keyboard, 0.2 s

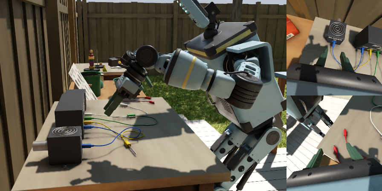R 19 360 1617, 53 72 -45, -64 0 -77, 75. L -111 271 883, -61 79 -11, -17 1 99, 40. Base. Camera 1281, 0 25 97, 100 0 0

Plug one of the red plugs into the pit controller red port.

R> d2 f9 s1 i1 q2 j1 x40
